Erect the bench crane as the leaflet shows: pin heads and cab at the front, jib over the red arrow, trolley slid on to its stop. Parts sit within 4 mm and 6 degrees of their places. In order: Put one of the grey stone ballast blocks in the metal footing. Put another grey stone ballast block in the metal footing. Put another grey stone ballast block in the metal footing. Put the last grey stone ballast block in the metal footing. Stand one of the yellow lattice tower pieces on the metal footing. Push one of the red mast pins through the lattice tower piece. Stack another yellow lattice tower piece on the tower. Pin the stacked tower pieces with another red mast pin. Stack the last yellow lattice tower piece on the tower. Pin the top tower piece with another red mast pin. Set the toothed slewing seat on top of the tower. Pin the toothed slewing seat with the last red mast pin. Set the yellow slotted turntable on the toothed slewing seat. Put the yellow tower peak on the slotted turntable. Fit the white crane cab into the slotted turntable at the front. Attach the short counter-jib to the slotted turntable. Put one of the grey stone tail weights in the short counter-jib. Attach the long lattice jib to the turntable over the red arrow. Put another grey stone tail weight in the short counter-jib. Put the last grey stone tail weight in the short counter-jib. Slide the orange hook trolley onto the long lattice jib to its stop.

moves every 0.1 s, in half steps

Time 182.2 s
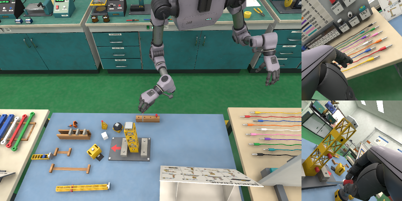C552 R479729407454584470437446444006t515536624i521558625m505556626r488543556l472540551e502708515 L665709450500600500477500597096t515512623i526395624m505394625r484394622l460398603e656698547

R478484490462504496500
R478486490464504497500
R478484490464504495500
R478484490462502494500
R478484490462502496500
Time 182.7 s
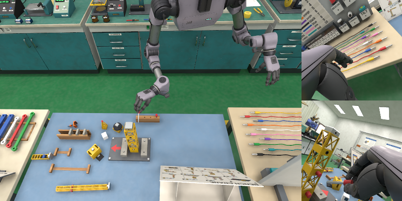C552 R474724403456571445434433466006t515536624i521558625m505556626r488543556l472540551e493706517 L665709450500600500477500597096t515512623i526395624m505394625r484394622l460398603e656698547

R478484490462504496500
R478484488462504496500
R481486485462502494500
R482490481464502495500
R487492472468502496500
